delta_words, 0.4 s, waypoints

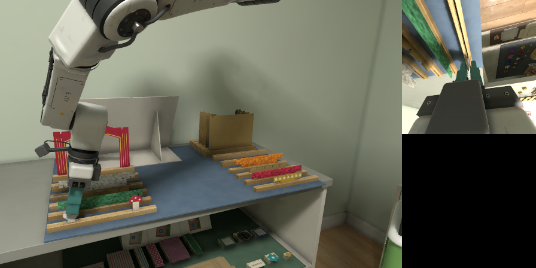R -306 367 633, -22 97 -10, 40 0 -91, 12. Base. Camera 427, 1 26 97, 100 -3 0

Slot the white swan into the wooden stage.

R right 0 tipaway 0 close 12 B500500500
